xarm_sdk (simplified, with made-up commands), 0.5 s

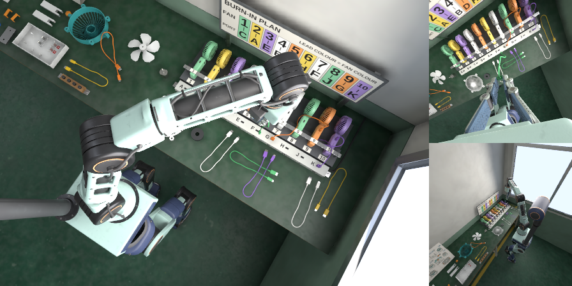R 457 -271 467, 2 5 -100, -25 -97 -5, 15. Base. Camera 204 -298 1232, 16 12 -98, 52 -85 -1
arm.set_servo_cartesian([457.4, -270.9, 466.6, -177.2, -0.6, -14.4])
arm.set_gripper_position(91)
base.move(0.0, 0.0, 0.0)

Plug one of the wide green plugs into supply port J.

arm.set_servo_cartesian([458.1, -270.3, 492.3, -177.0, -4.6, -4.0])
arm.set_gripper_position(0)
base.move(0.0, 0.1, 0.0)
